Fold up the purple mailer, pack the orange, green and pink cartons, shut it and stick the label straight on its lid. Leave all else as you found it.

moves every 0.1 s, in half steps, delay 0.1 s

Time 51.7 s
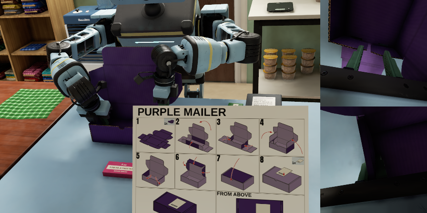C528 R427671550513589544596500472010e386616594 L483658531490599505524497597046e559612558

R505500503511496503500 L483522506
R507490502511496503492 L484518504500500500500
R507490502 L487504491496504501497
R506496500505496503500 L494490477492510502492
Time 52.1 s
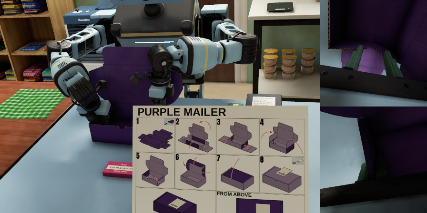C528 R427670550512587547596501472010e387614593 L480658532490599506524497597047e556612557

L526474471492526502500
L560466476494544500485
L576478481494560500500
L574496481494572500485e552498511
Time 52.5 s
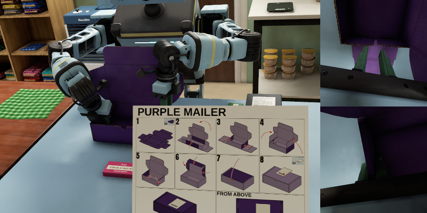C528 R428670550511587548596502473010e388614593 L486653526491600503543501590026e559610558

R498504500 L572508482493578498500e553504513
R498506500 L572510482493578498497e549504514
R500506502 L572524482495578497500
R500506502 L567538481495578495500
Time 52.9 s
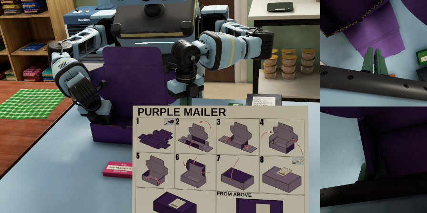C528 R428670550512587548596501474009e388615593 L502654522493600502585505553006e571611561

L565548481496578493500
L565548479497576495495
L558550483497566495500
L542550487497552497500e523514511
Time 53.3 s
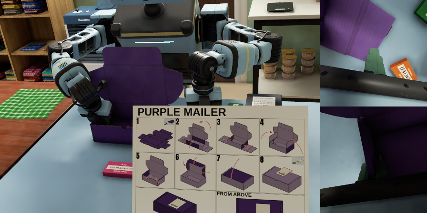C528 R428670550512587547596501473009e388615593 L516663518498600502600502497000e579616564

L519550493498530499500
L505546497
R499502502 L498534500
L498520500
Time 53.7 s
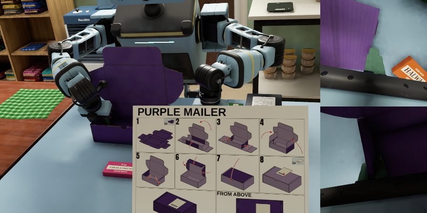C528 R428670550512587547596501473009e388615593 L522674517500600500596500472000e582620565

L498514500
hold
L500514500
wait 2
L503506503
L506500507
L511504510
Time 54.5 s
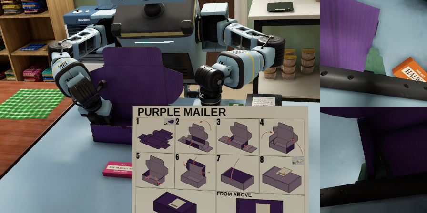C528 R428671550512587547596501473009e388615593 L522674517499600500596501472000e582620565

L513512509
L510512506
L505508503
hold
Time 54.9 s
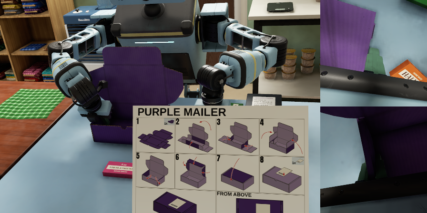C528 R428670550512587548596501473009e388615593 L524675518499600500596501472000e584621567

hold
L497506505
L491504506501498498500
L485504508
L483502506502498501500
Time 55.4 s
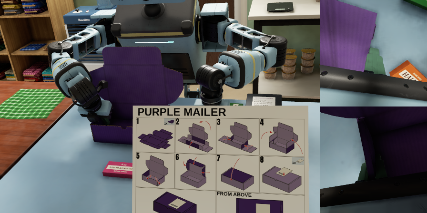C528 R428671550512587548596501473009e388615593 L523675519500600500596500473000e584621566

L484500504503498512500
L486498503506500523500
L486494503510500539500
L486490503514502548500e537514524
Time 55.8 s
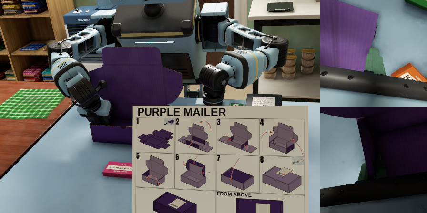C528 R427670550512587548596501474009e387615593 L522675519490599503596510475000e585622567

L486486503515502552500
L484484504513500552500
L483484504512500547500
L478482504510502539500
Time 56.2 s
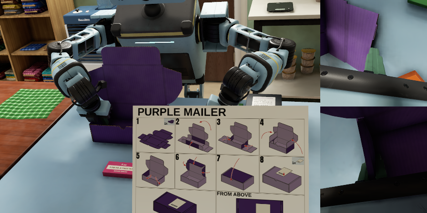C528 R427670550512587548596502474009e387615593 L521672520456589512586546478000e593626572

L472482505507502527500
L465482509504500516500
L459482510
L453486512
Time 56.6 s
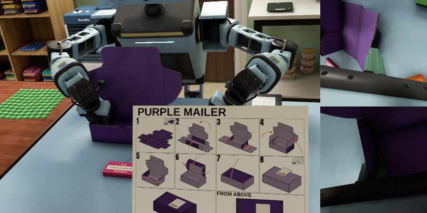C528 R427670551512587548596502473009e387615593 L518668520443580515578559480000e595628574

L465488509
L471486507e492492494
L477476506501500506500e494486493
L481460505502500510510e500490498
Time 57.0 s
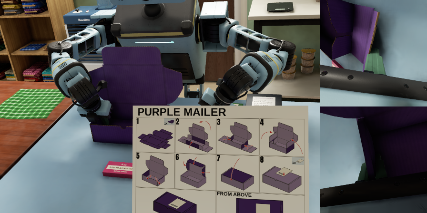C528 R428671550512587548596501474009e387615593 L511665522442580515577560480000e593627572

L483456504503500514509e497496497
L477454506504502516528e498498499
L469458508505502519500e495500497
L461462510505500521536
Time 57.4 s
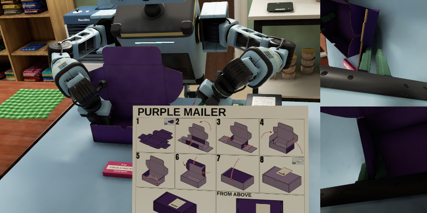C528 R428671550512587548596501474009e388615593 L507656523434573518571568481020e592626572

L452474512505500521500
L446488514505500519519
L450496513504500516500
L461498510503500512500
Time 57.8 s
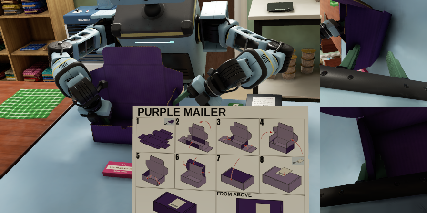C528 R428671550512587548596501474009e388615593 L496651526424562520560579484060e590628571

L479500505
hold
L500502500
hold
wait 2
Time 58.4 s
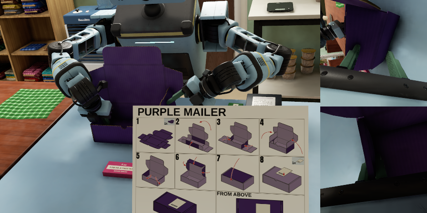C528 R428671550512587548596501474009e388615593 L493651527422559521557581485060e589630570

L500502502
hold
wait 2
L479504505500500502510
L457506511500500502515e483498490
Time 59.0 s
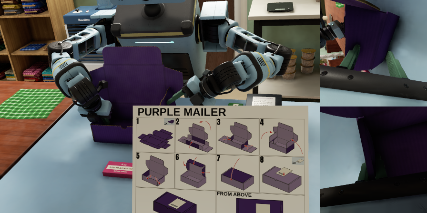C528 R428671550512587548596501474009e388615593 L493651527422559521557581485060e589630570

L452510512502500493500
L455506509504500483500
L461510508505502470500
L467512506507504461496
